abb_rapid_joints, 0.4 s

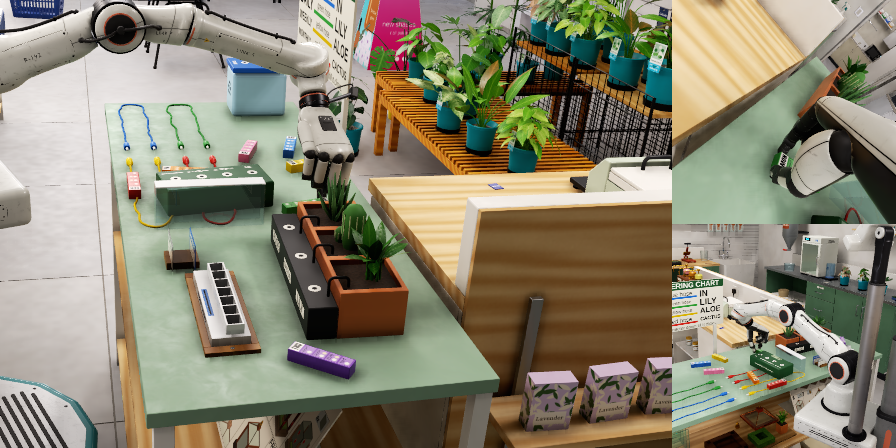R joints 15 62 46 -66 91 66, 748 -321 24, -9 1 -100, -15 -99 0, 7, tips 22 47 176, 22 87 178, 9 63 95, -14 58 84, -30 58 76. Torso joints 505. Base. Camera -287 -1762 773, 54 73 -41, 82 -57 7
MoveAbsJ [15.0,62.0,46.0,-65.5,90.8,66.0], vmax, fine, tool0;
g_MoveTo 7.2;
Set_thumb [21.6,46.6,176.1];
Set_index [22.5,87.5,177.9];
Set_middle [9.2,62.7,94.9];
Set_ring [-13.7,58.0,84.1];
Set_little [-30.4,57.9,75.9];
Set_torso [505.0];
Set_base [0.0,0.0,0.0];

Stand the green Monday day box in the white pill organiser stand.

MoveAbsJ [16.2,51.7,57.2,-60.0,80.8,69.2], vmax, fine, tool0;
g_MoveTo 0.0;
Set_thumb [23.6,71.3,167.4];
Set_index [25.3,63.8,168.8];
Set_middle [9.3,63.7,89.5];
Set_ring [-14.3,60.6,79.7];
Set_little [-30.4,58.9,72.9];
Set_base [-0.1,0.0,0.0];
